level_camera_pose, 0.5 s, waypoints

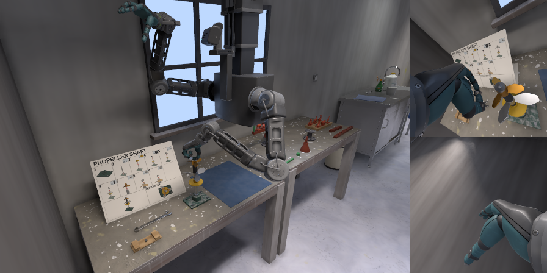R -259 -85 925, -31 58 -76, -33 -81 -48, 96, tips 15 -12 123, 21 106 124, 4 106 125, -13 107 122. L -91 553 1042, -6 100 1, 95 5 -30, 5, tips 17 -33 106, 19 -60 108, 6 -44 63, -10 -42 56. Base. Camera 851, -1 37 93, 100 3 0
R435479481469558424467419452096t500500500i500500500m500500500r500500500 L477638510494600501595505470005t500500500i500500500m500500500r500500500 B500500500

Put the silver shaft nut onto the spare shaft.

L481640522500600500595500470000t500495497i500508496r500501502
